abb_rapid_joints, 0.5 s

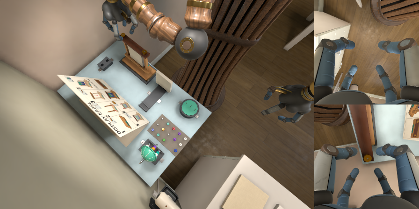R joints -19 44 117 129 -39 -102 -38, 221 -560 1085, 0 0 -100, 21 -98 0, 74, tips 0 -47 179, 47 0 179, 0 47 179, -47 0 179. L joints 93 60 -136 129 37 -80 99, 347 307 1013, 0 0 -100, -71 -71 0, 90, tips 0 55 179, 55 0 179, 0 -55 179, -54 0 179. Torso joints 671. Base. Camera 745 -161 1740, -28 -11 -95, -34 94 -1
T_ROB_R: MoveAbsJ [-19.4,43.8,117.0,129.0,-39.0,-101.9,-37.6], vmax, fine, tool0;
T_ROB_R: g_MoveTo 73.8;
T_ROB_R: Set_thumb [0.0,-46.8,178.6];
T_ROB_R: Set_index [47.2,-0.2,178.7];
T_ROB_R: Set_middle [0.2,46.6,178.9];
T_ROB_R: Set_ring [-46.5,0.0,179.1];
T_ROB_L: MoveAbsJ [93.3,60.4,-136.5,129.2,37.4,-79.6,99.0], vmax, fine, tool0;
T_ROB_L: g_MoveTo 89.9;
T_ROB_L: Set_thumb [0.0,54.8,178.8];
T_ROB_L: Set_index [54.7,0.0,178.9];
T_ROB_L: Set_middle [0.0,-54.7,178.9];
T_ROB_L: Set_ring [-54.3,0.0,179.1];
Set_torso [671.3];
Set_base [0.0,0.0,0.0];

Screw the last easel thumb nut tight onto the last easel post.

T_ROB_R: MoveAbsJ [-31.1,36.4,120.0,136.1,-33.3,-112.1,-74.5], vmax, fine, tool0;
T_ROB_R: g_MoveTo 76.9;
T_ROB_R: Set_thumb [0.0,-48.1,178.6];
T_ROB_R: Set_index [48.4,-0.2,178.3];
T_ROB_R: Set_middle [0.5,48.9,179.1];
T_ROB_R: Set_ring [-48.8,-0.2,179.2];
T_ROB_L: Set_thumb [0.0,54.7,178.8];
T_ROB_L: Set_index [54.7,0.0,179.2];
T_ROB_L: Set_middle [0.0,-54.7,179.2];
T_ROB_L: Set_ring [-54.7,0.0,179.2];
Set_base [-0.1,0.1,0.0];
